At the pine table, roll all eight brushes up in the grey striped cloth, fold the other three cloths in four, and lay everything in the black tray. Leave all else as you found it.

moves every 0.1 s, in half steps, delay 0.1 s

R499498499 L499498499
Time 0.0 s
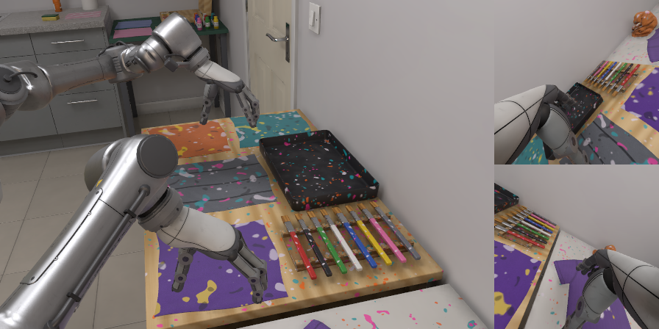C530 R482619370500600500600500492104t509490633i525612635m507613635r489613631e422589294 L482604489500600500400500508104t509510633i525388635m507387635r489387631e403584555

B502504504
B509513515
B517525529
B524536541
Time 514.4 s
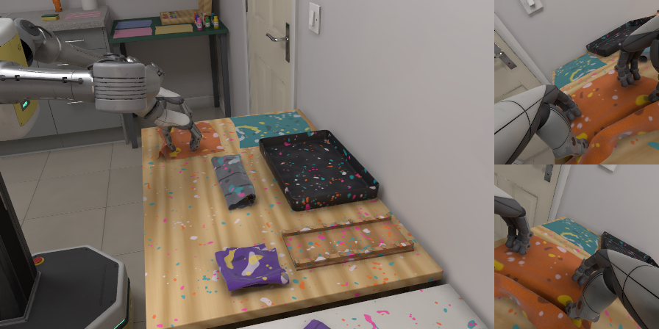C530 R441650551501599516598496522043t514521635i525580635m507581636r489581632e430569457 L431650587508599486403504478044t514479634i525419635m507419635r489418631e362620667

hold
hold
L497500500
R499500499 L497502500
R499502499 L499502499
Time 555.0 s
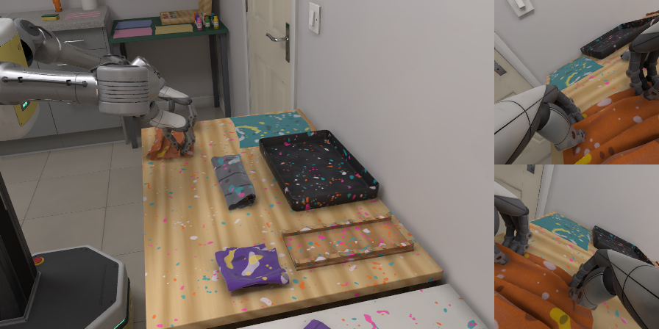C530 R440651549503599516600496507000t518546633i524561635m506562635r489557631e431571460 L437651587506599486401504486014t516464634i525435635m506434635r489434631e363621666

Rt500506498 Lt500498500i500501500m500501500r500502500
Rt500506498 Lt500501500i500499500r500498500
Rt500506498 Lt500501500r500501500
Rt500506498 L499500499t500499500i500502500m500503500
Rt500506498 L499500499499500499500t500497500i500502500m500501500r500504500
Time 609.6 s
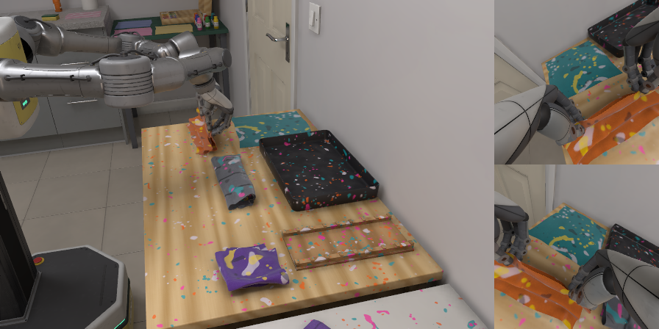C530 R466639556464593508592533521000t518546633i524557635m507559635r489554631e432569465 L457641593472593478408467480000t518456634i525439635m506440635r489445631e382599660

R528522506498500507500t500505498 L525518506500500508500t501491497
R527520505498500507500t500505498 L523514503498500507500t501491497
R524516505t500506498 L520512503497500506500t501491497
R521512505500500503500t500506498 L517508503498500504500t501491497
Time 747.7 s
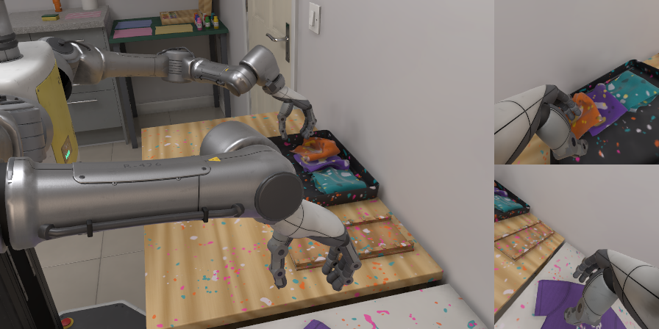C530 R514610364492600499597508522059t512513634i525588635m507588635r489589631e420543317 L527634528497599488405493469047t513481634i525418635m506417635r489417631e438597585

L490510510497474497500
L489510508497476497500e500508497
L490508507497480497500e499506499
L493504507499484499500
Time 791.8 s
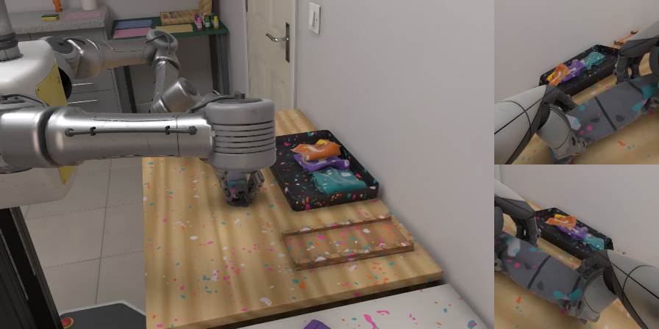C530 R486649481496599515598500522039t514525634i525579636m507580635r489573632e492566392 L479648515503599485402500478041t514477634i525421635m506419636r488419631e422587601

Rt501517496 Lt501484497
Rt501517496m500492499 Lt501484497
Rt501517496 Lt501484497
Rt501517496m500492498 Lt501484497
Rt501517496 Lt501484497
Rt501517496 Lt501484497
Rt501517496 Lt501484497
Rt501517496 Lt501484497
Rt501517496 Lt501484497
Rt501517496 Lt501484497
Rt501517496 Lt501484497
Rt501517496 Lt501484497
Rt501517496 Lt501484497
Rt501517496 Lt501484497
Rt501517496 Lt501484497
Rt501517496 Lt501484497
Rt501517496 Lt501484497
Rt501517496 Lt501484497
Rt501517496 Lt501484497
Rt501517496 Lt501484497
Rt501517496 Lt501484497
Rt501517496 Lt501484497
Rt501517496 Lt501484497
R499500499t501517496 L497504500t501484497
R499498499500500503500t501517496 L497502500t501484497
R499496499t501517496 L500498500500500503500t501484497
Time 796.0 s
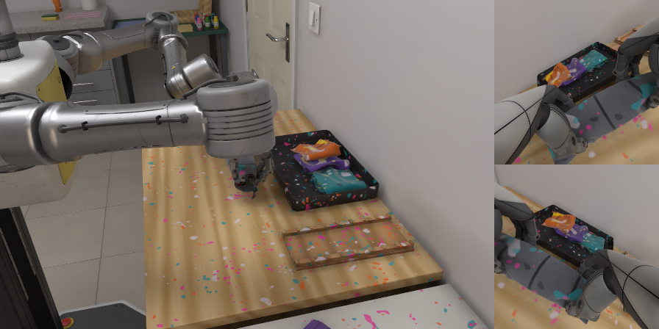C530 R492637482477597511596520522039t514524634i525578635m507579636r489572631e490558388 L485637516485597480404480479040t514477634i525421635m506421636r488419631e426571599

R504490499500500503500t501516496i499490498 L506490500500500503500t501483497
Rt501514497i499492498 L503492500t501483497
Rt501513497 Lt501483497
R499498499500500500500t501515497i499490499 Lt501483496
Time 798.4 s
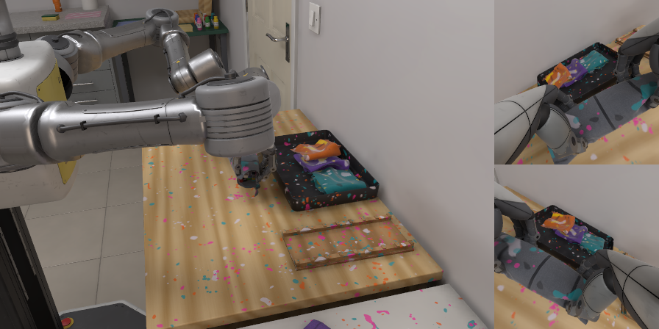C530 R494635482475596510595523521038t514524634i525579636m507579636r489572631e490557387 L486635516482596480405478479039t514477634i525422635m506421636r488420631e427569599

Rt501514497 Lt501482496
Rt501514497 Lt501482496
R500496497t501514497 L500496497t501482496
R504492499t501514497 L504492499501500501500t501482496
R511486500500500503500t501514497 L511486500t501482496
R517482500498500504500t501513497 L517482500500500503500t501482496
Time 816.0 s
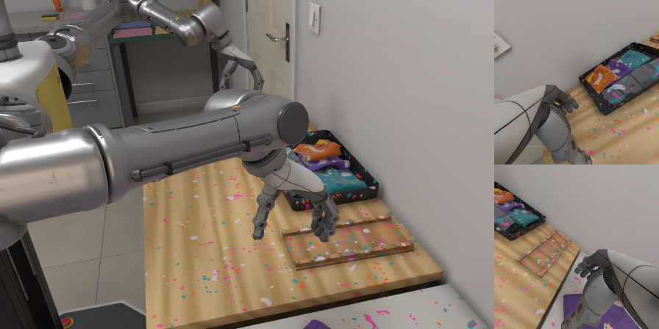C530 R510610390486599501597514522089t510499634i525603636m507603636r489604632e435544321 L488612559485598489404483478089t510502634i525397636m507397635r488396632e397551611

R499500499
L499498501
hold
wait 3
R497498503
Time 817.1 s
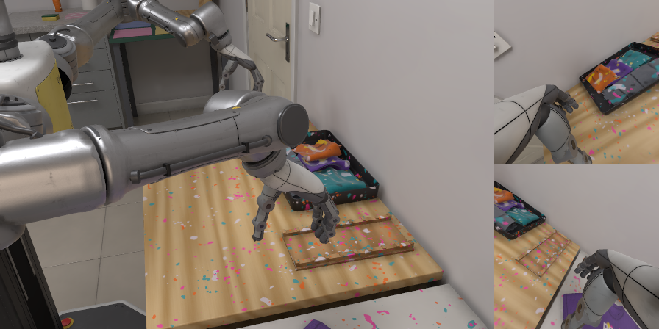C530 R510610390485599501597514522089t510498634i525603636m507603636r489604632e434544321 L488612559485598489404483478089t510502634i525396636m507397635r488396632e396551611

hold
hold
hold
hold
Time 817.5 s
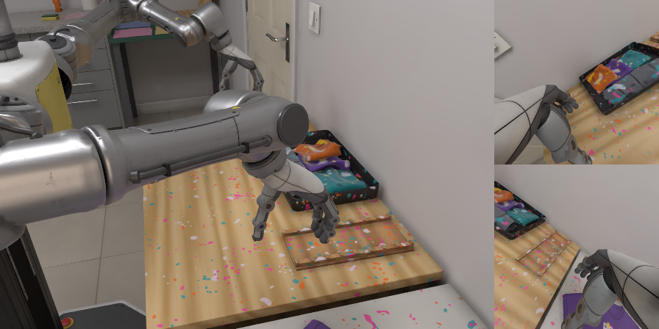C530 R510610390485599501597514522089t510498634i525603636m507603636r489604632e434544321 L488612559485598489404483478089t510502634i525396636m507397635r488396632e396551611

hold
hold
hold
hold
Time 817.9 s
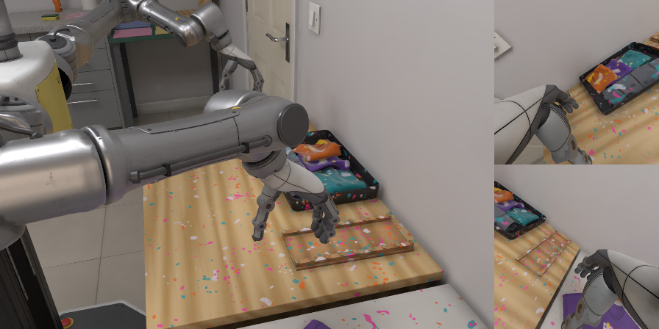C530 R510610390485599501597514522089t510498634i525603636m507603636r489604632e434544321 L488612559485598489404483478089t510502634i525396636m507397635r488396632e396551611

done
